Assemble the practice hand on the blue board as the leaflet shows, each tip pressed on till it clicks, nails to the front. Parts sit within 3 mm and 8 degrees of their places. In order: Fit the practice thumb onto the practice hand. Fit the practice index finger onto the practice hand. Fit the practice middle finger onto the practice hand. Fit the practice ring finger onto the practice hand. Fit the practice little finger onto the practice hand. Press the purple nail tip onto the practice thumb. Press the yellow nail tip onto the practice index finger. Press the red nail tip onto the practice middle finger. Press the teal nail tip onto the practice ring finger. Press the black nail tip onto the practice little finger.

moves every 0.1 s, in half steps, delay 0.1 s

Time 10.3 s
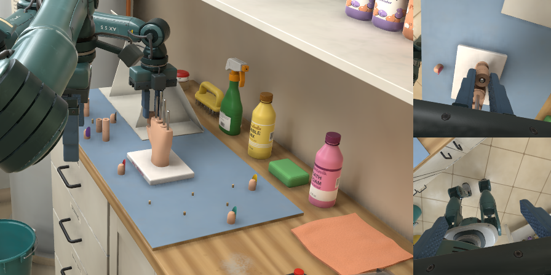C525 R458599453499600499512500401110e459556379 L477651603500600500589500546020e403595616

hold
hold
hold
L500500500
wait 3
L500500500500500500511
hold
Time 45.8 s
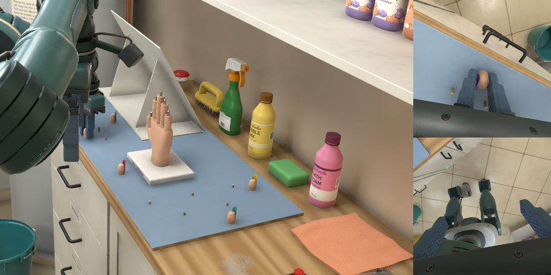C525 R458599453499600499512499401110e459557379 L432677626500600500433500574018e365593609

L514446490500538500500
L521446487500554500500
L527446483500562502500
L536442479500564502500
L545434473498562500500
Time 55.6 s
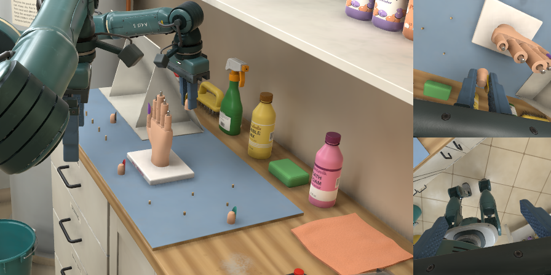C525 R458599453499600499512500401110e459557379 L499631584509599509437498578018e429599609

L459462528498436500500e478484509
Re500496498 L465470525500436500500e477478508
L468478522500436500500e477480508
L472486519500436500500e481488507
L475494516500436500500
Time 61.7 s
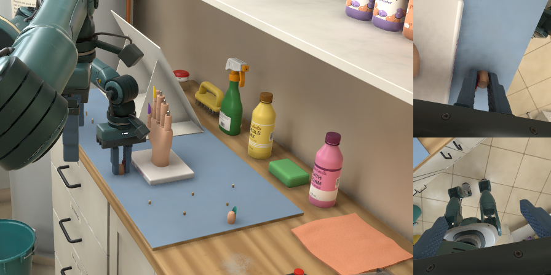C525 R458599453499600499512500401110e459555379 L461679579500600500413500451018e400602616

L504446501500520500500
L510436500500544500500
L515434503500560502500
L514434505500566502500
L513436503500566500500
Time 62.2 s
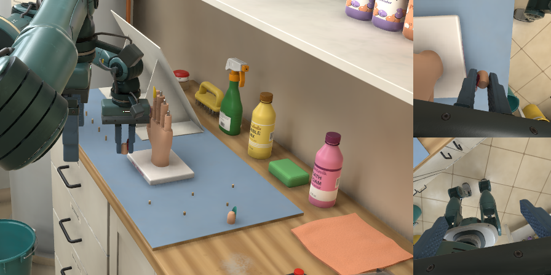C525 R458599453499600499512500401110e459555379 L464663579500600500401500485018e399599616

L513436503500566500500
L515440503500564500500
L515440505500566500500
L516440506500568500500
Re498500500 L518440508500566502500e520488499
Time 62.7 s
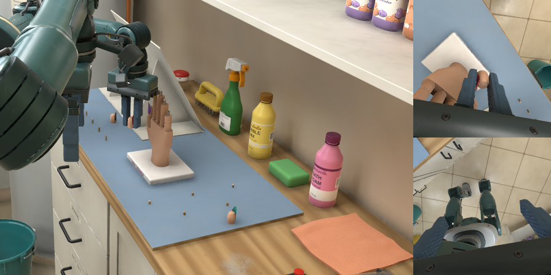C525 R458599453499600499512500401110e459555379 L467646580500600500412500547018e401598616

L519442510500566502500
L519440512500566500500
L522446513500564500500
L524446515500566500500
L525450517500566500500
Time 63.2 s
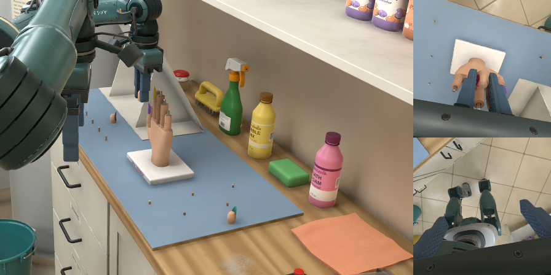C525 R458599453499600499512500401110e459556379 L473630584500600500455500590018e407595615

L523456519500566500500
L521466518500566500500
L520472516500568500500
L518480514500568500500
L515488513500566500500
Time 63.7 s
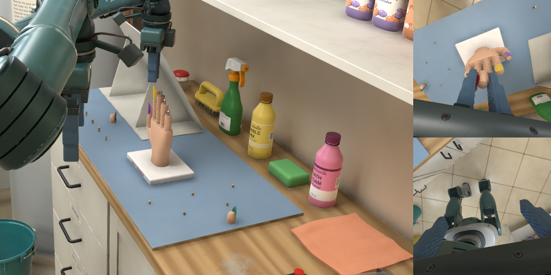C525 R458599453499600499512500401110e459555379 L478619588499600500517500598018e414594614

L513492511500566500500
L510498508500564500500
L510502508500566498500
L510504508500566498500e502498500
Re504506501 L508504506502556500500e502494500
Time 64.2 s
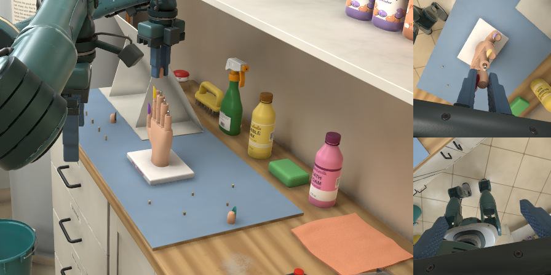C525 R458599453499600499512500401110e459556379 L482618591500600500572500569018e417594613

L505508505502544500500
L505508503500528500500
hold
L500500500500502500500
L500500500
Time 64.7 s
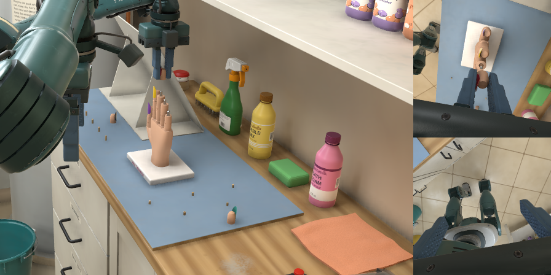C525 R458599453499600499512500401110e459556379 L483620592500600500589500546018e417594613

hold
L500512498
L499532496501500496500
L499540496
L500534498501500498500
L500524500
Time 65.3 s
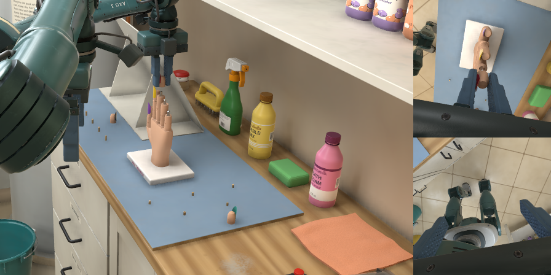C525 R458599453499600499512500401110e459556379 L483625591502600501589498546018e415595614

L500520500
L498518500
L498522500
L498522500
hold
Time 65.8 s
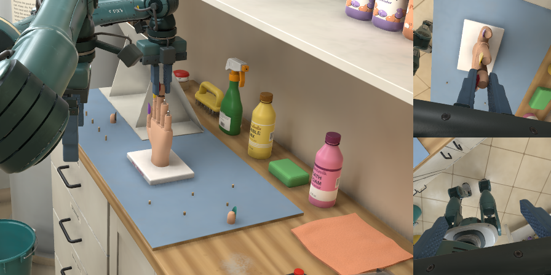C525 R458599452499600500512500401110e459556379 L483629591503600502589496546018e413596614

L498506500
L498500500
L498496500
hold
hold
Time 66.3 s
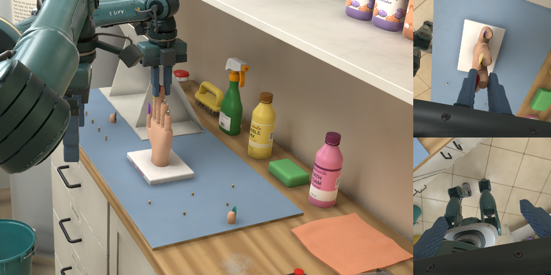C525 R458599453499600499512500401110e459556379 L483630591502600501589497546018e413596614

L500496500500500500511
hold
hold
hold
L500496500500500500511
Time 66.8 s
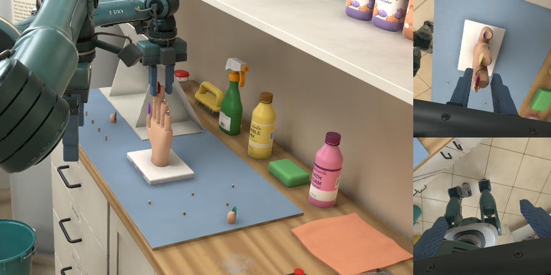C525 R458599453499600499512500401110e459556379 L483630591502600501589497546029e414596614

L503474495
L508456484
L525468449499498502500
L544496417497498505500
L555526404497498503500
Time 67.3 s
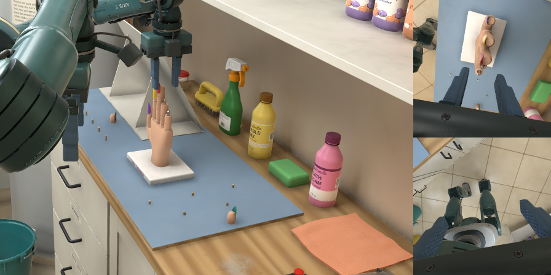C525 R458599453499600499512499401110e459556379 L487623584502600500588498547040e420595613

L560550405499498502500e578510465
L563560411500496500500e577510459
L568564414e579518450
L569564418500498498500
L569566420501496498500
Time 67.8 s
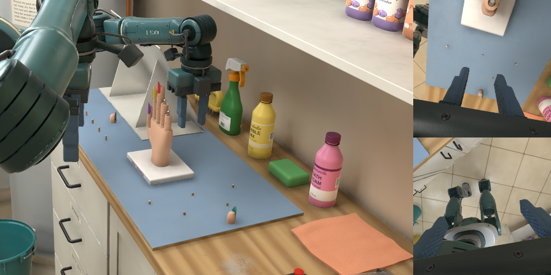C525 R458599453499600499512499401110e459556379 L504637559500600500587501549040e442598602

L569568420501496498500
L569568420500496498500
L567570420500494498500
L561572428500492500500
L545564448
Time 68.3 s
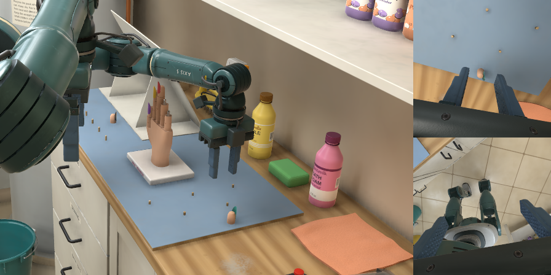C525 R458599453499600499512499401110e459556379 L523656537500600500585500553040e460605582

L527554469500496498500
L511530487
hold
hold
hold
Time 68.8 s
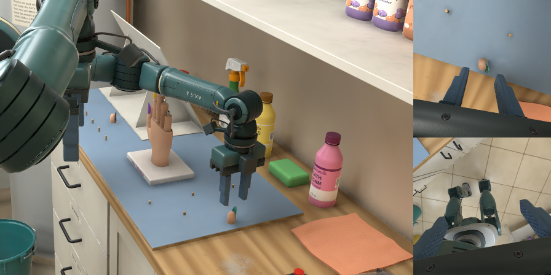C525 R458599453499600499512499401110e459556379 L528665531500600500583500556040e466610572

hold
L500516502500502500489
L500534502
L500548502
L500550502
L500544500
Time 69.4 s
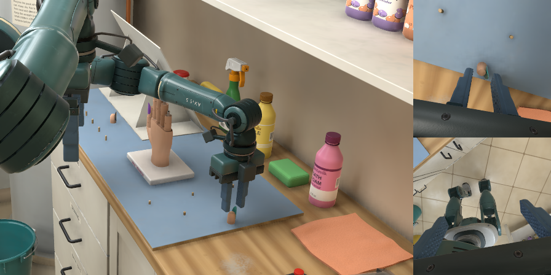C525 R458599453499600499512500401110e459556379 L528671531500600500583500555029e465613572

L500532500500502500471
L500516500
hold
hold
L498500500500498500500
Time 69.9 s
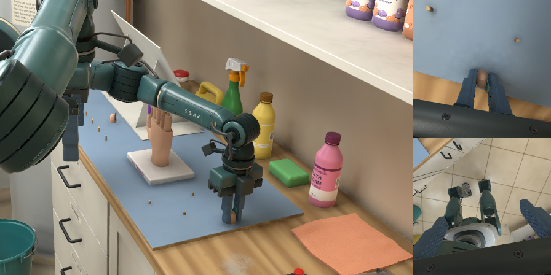C525 R458599453499600499512500401110e459556379 L528678531500600500584500554018e465616571

L497478503500494500500
L494454508500486500500
L481436523500464500500
L468430539500444500500
L461430544500434500500
